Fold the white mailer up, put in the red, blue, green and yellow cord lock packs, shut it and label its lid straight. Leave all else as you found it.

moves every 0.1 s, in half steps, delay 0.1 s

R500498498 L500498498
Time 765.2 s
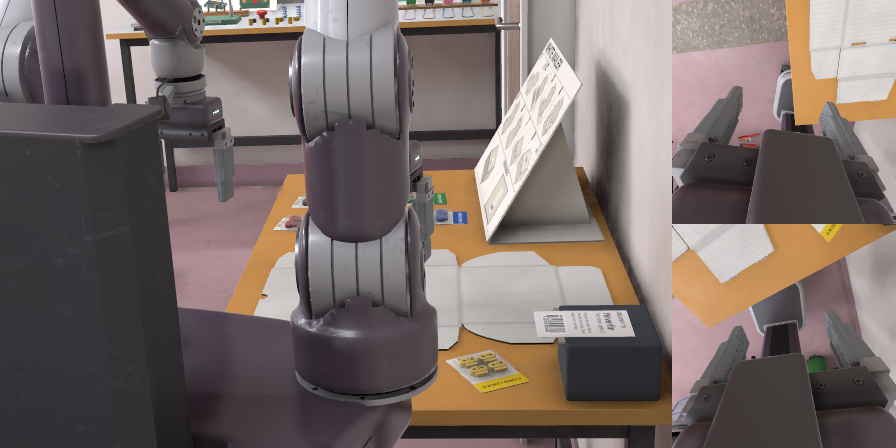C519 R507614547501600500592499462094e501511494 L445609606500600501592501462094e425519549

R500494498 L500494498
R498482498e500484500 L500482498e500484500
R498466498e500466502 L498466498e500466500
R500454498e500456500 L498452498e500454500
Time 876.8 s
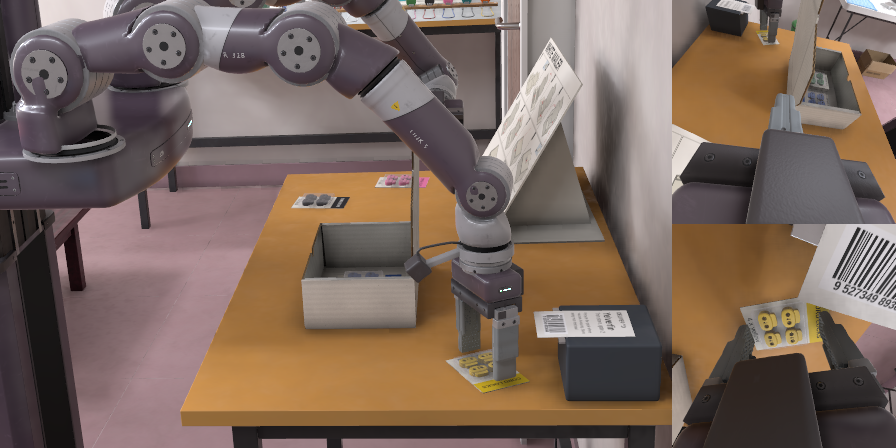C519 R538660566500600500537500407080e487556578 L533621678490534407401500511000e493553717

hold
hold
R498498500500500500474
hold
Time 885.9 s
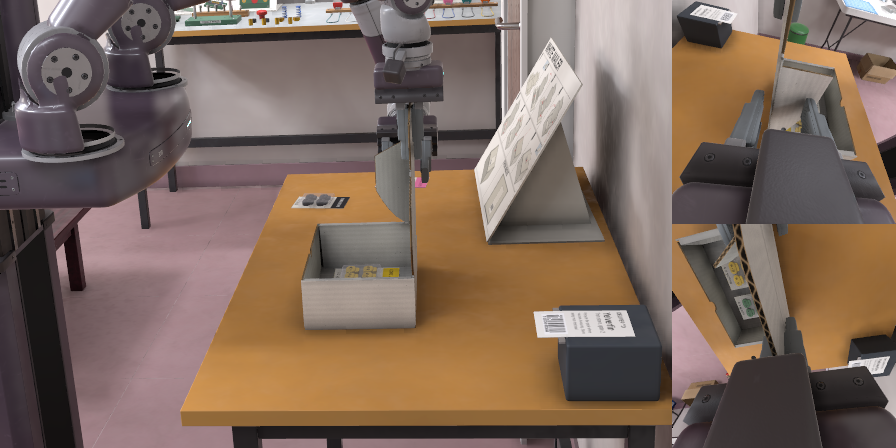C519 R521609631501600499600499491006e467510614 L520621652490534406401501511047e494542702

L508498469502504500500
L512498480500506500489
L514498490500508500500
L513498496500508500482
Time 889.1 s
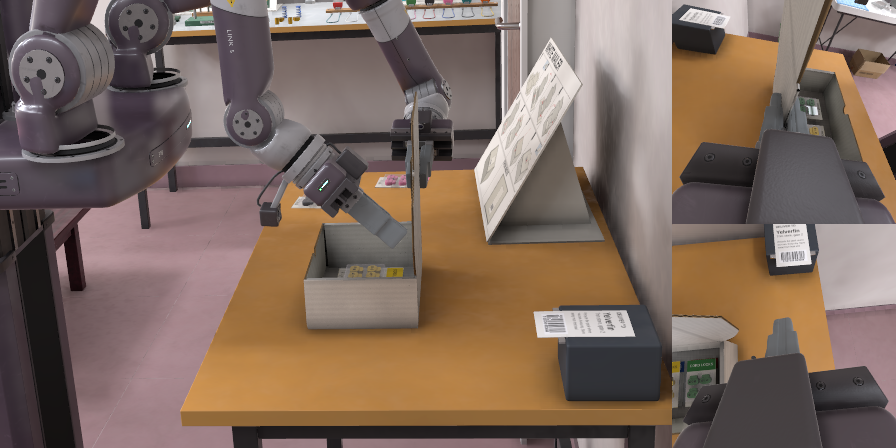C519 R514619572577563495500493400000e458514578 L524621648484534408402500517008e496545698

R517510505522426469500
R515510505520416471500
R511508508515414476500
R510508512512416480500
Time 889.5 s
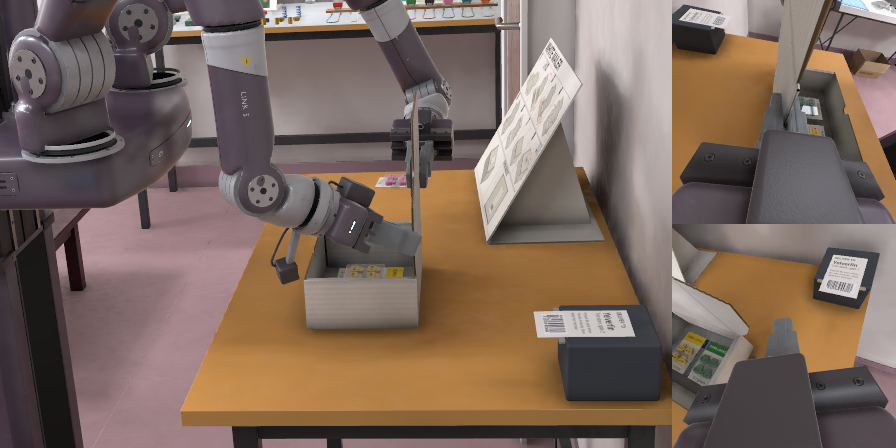C519 R517621574576544548553501415000e460528556 L524621647484534408402500517008e496545698

R512504521511414486500
R513502529508414491500
R513502531505418495500
R511500528503428496500
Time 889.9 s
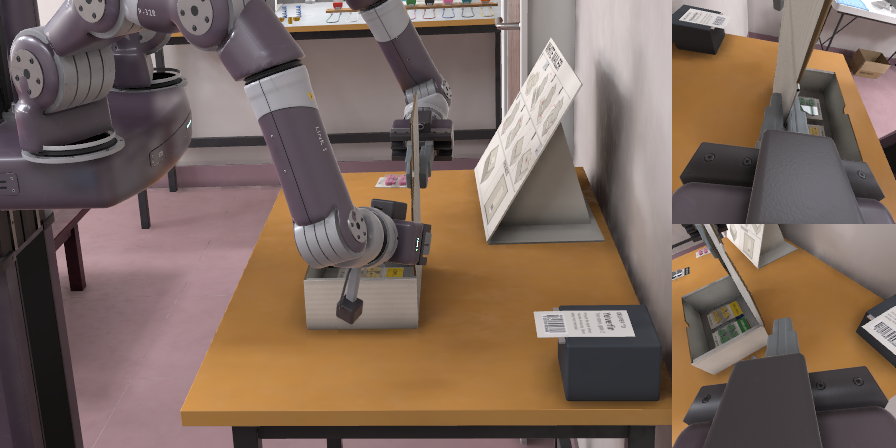C519 R520622578535535587593500462000e469543551 L524621647483534408402500518008e496545698

R506500521502448498500
R503498515502466498500
R501498508500482498500
hold
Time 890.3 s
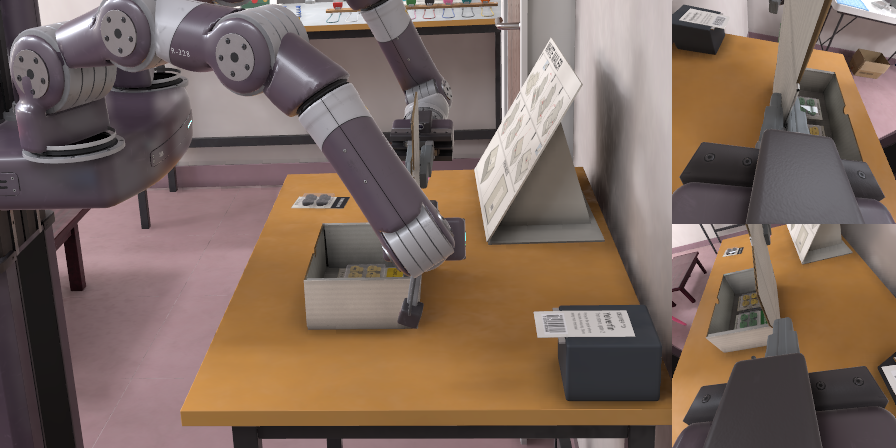C519 R522622581510534593599500490000e474552553 L524621647484534408402500517008e496545698

hold
hold
hold
L500498502
R500496502 L499498504
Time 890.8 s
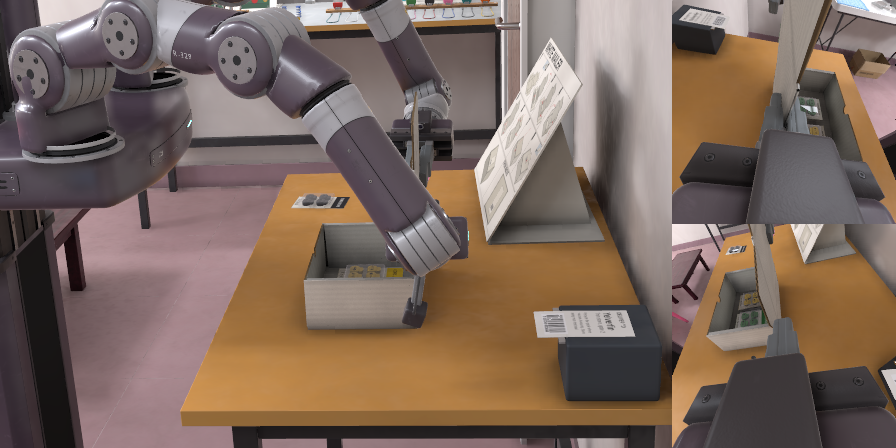C519 R522622581509535593600500490000e475553553 L524621647484534408402500517008e496545698

hold
hold
hold
R495500536
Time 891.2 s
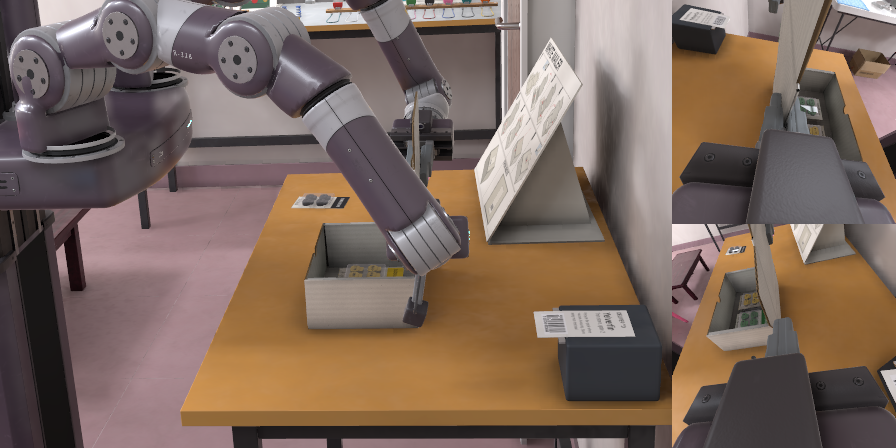C519 R522622581509534593600500490000e475553553 L524621648484534408402500517008e496545698

R494504566502500500518
R488502555
R483500527500500500524
R477498514
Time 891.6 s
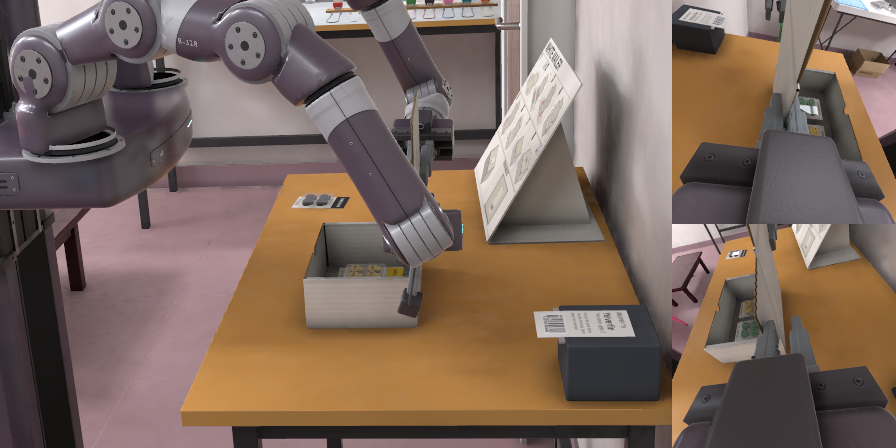C519 R520622591509534594599500490036e476549558 L524621648482534408402500519008e496545698

R472500517500500500513
R474500530
R476500542500500500510
R481498549
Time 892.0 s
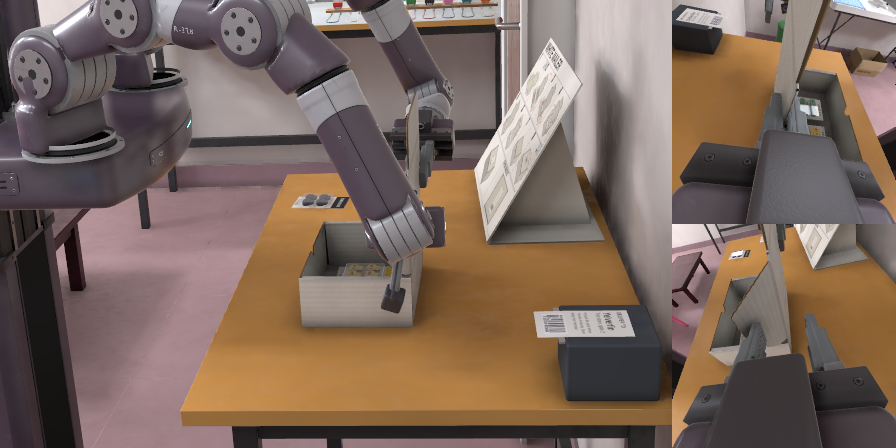C519 R516623595510534594599500490058e476546559 L523621648482534408402500519009e496545698

R483498550500500500496
R491498549
R499498549500498500489
R503498547
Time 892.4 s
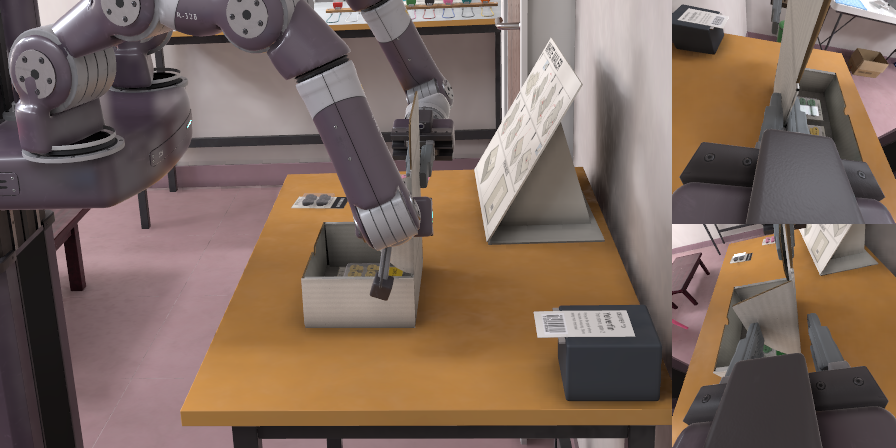C519 R514622607509534594600500490046e477542566 L524621648483534408402500518008e496545698

R506498542500500500483
R511498528500498500500
R514500523500492500489
R515500519500490500500
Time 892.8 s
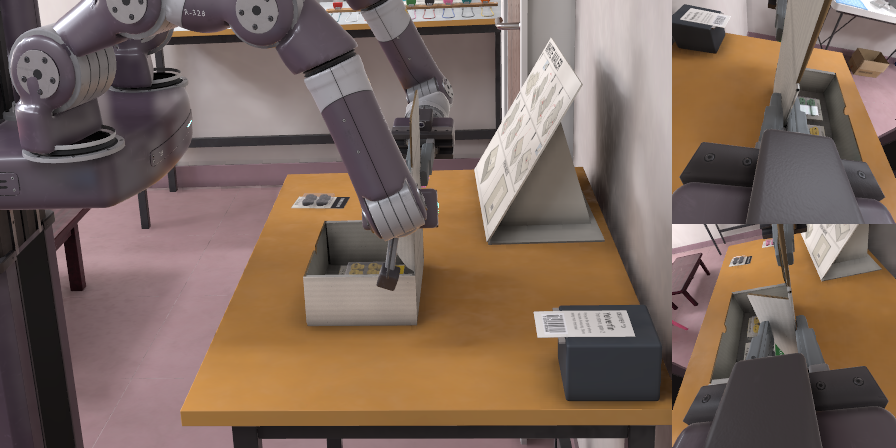C519 R517622611508534594600500492019e479543569 L524621650483534408402500518008e496545699

R513500517500490500490
R505500515500492500490
R503500507498498500495
R500500502498500500495
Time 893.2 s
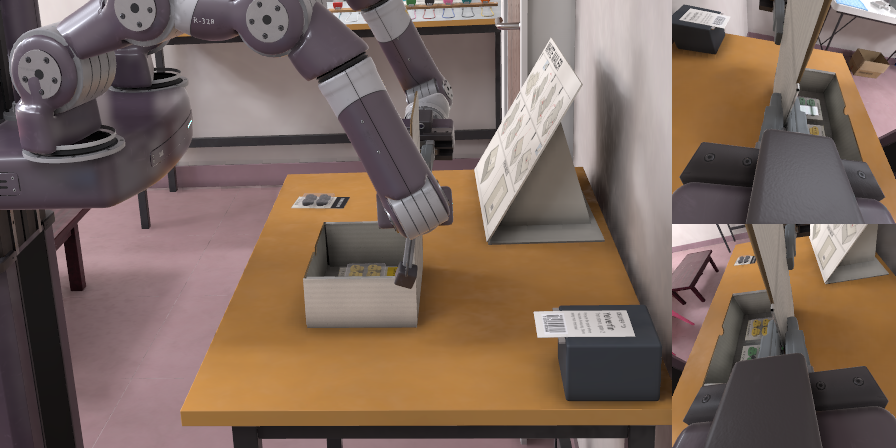C519 R519622613503534594600500497010e480545571 L524621648483534408402500518008e496545698

R498498502500500500495
hold
L496498497500498500535
L490498500500492500500
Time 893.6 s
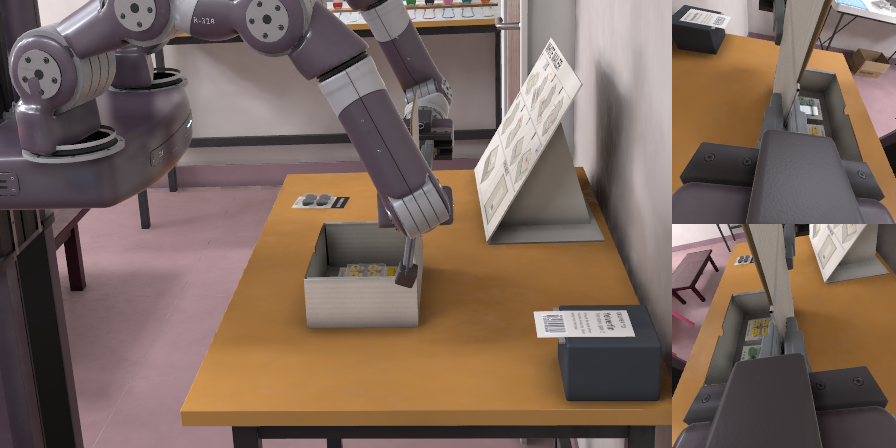C519 R519622613503534594600500497008e480545571 L524621648484534407402500517016e495545698

L482498509500486500540
L478498532500490500526
L477498557500496500500
L490498575
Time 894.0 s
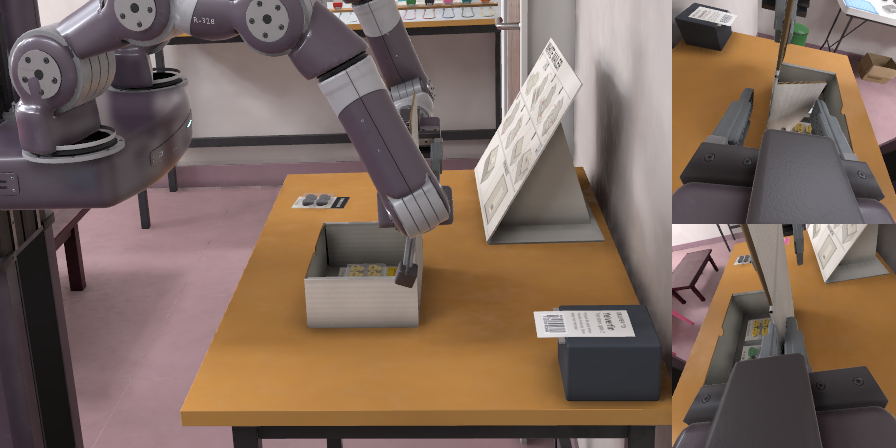C519 R519622613503534594600500497008e480545571 L520621654490534407401500510070e493541704

L501498584500496500468
L503486580506466501500
L503472574514434501460
L499466559518416501484
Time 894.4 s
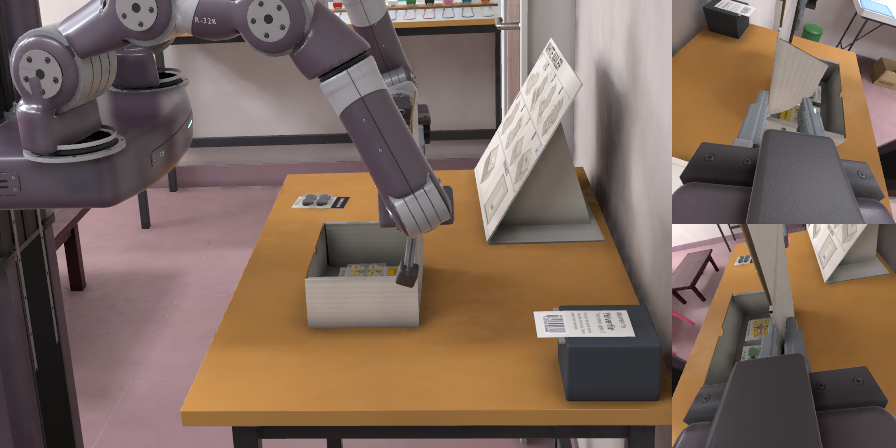C519 R519622613502534594600500497008e480545571 L521619669507537407400500493024e490539713

L500470543516412503492
L501476527516412503500
L501482518518412503494
L499484518520412504500
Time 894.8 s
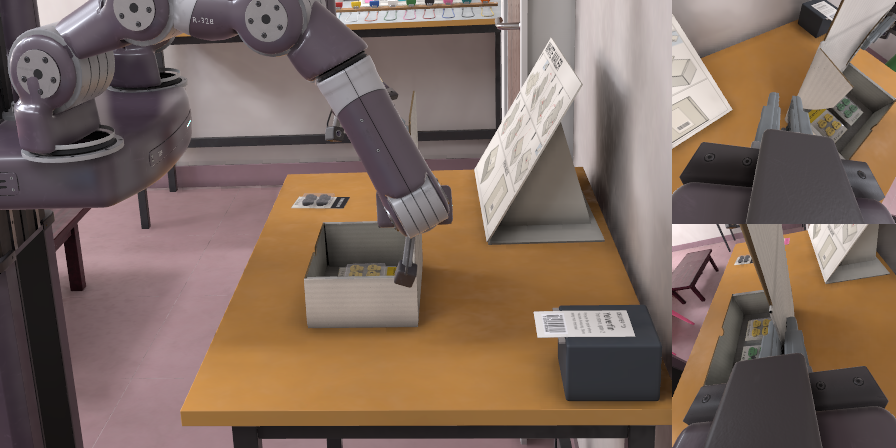C519 R519622613503534594600500497008e480545571 L521613678564547440430504428006e477518711

Re498502500 L496482520520412504494e491460386
L501476514520424512500
L510468502516440525500
L524462478504460543500
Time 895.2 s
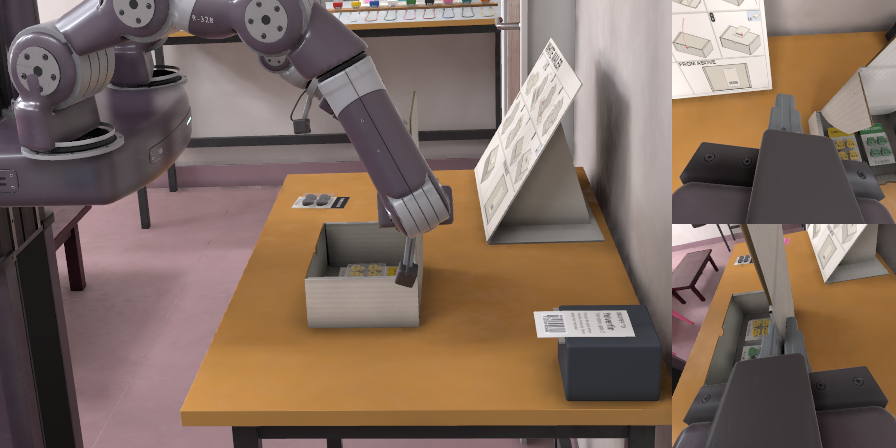C519 R519622613503534594600500497008e480545571 L522609681579560488477511403000e471506688

L534458458493478558500
L539454454493488562500
L534458447492496555500
L529464444496498546500
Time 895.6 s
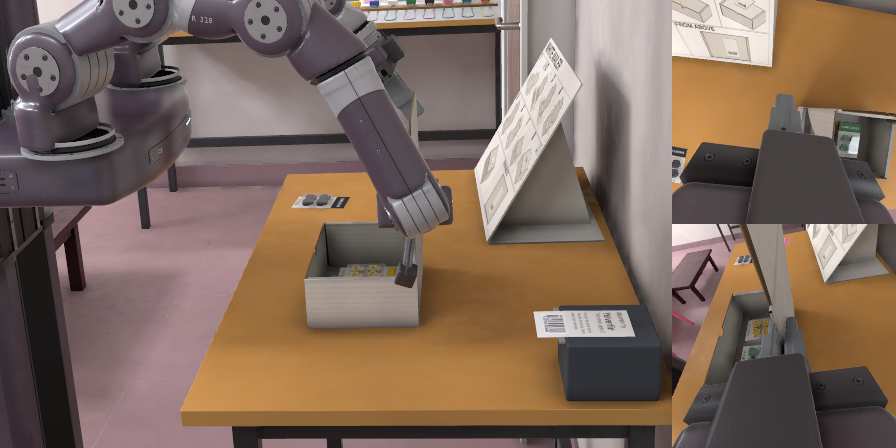C519 R519623613503534594600500497008e480546571 L528601672549587493486500401000e461494682

L527466442499496540500
L525470419501498537500
L520476390498500530500
L509484376498500520500
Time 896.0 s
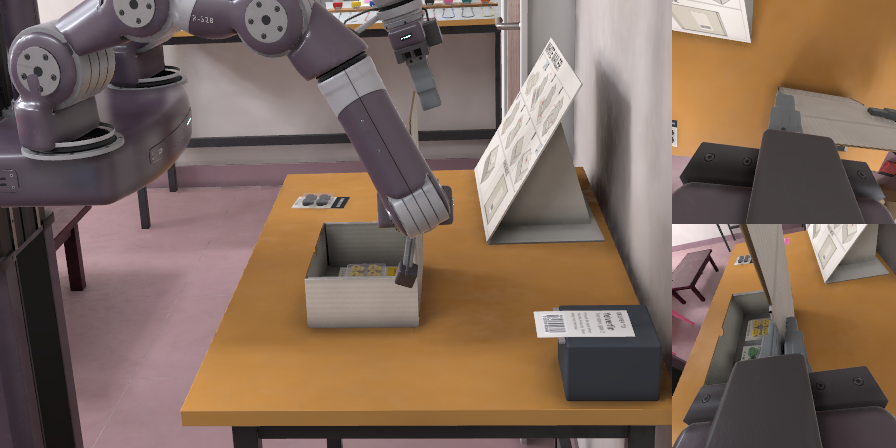C519 R519622613503534594600500497008e480545571 L532595655524597494489496401000e466498675

L497490371496502511500
L490496376495502505500
L490498388495502503500
L493498419
